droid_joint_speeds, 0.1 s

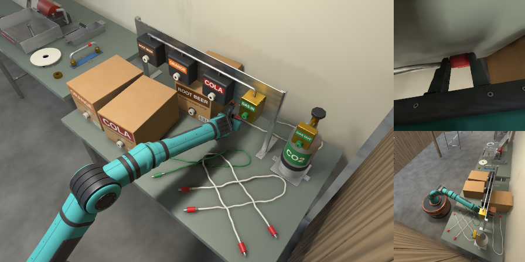R joints 3 43 66 42 22 -50, 1211 -3 780, 80 21 -57, -26 97 0, 31. Base. Camera 434 -511 1800, 45 44 -78, 71 -70 1

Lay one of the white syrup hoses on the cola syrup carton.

[-0.01, -0.26, 0.48, 0.26, -0.25, -0.22, 0.80, 0.000, 0.000, 0.00]
